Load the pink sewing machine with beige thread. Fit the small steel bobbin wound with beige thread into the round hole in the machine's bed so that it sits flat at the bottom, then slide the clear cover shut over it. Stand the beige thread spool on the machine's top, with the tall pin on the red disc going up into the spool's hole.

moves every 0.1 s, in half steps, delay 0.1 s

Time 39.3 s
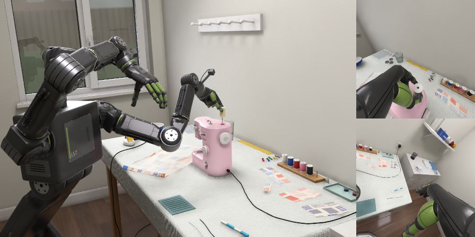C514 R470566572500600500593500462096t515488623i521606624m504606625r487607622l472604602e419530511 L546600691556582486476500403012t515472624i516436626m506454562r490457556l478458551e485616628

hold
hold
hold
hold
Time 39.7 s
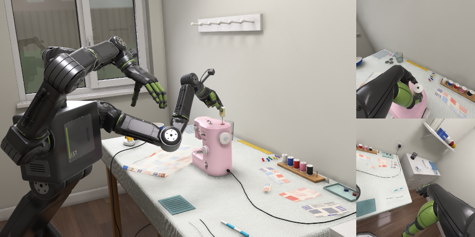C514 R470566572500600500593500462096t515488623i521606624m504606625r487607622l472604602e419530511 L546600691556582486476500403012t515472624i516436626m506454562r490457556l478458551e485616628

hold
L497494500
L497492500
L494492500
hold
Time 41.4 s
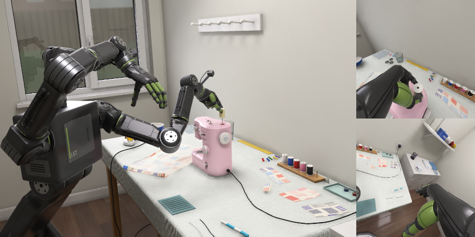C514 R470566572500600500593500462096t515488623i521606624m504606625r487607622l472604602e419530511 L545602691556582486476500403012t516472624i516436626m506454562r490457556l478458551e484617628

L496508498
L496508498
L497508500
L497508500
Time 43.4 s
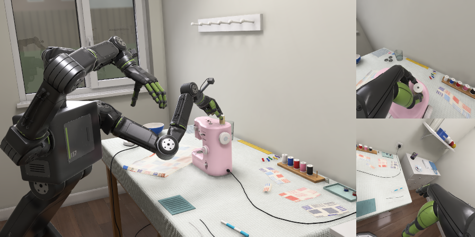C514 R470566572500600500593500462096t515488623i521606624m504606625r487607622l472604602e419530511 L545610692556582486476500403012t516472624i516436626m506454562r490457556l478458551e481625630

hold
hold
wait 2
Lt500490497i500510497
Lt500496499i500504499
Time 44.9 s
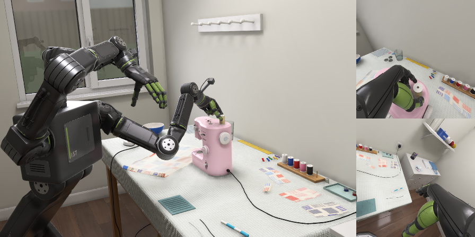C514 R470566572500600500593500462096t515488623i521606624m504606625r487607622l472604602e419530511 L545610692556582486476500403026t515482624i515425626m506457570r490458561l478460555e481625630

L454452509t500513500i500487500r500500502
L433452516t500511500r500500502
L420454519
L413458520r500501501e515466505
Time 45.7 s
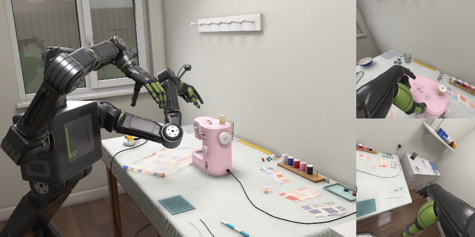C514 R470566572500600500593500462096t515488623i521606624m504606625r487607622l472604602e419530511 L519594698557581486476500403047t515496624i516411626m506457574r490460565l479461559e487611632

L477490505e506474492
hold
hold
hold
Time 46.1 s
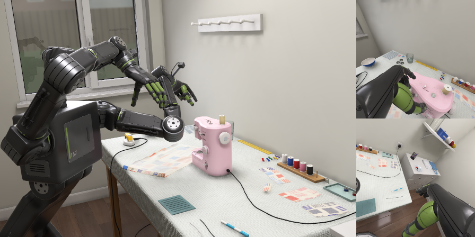C514 R470566572500600500592500462096t515488623i521606624m504606625r487607622l472604602e419530511 L514592700557581486476500403047t515496624i516411626m506457574r490460566l479461559e488605630

hold
hold
hold
hold
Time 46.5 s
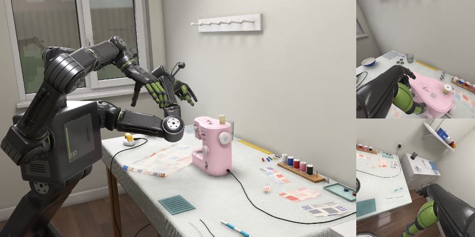C514 R470566572500600500593500462096t515488623i521606624m504606625r487607622l472604602e419530511 L514592699556581486476500403047t515496624i516411626m506457574r490460566l479461559e488605630

hold
hold
hold
hold
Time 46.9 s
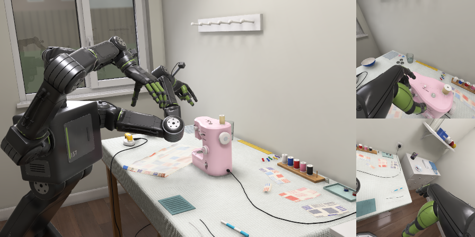C514 R470566572500600500593500462096t515488623i521606624m504606625r487607622l472604602e419530511 L514592699556581486476500403047t515496624i516411626m506457574r490460566l479461559e488605630

done
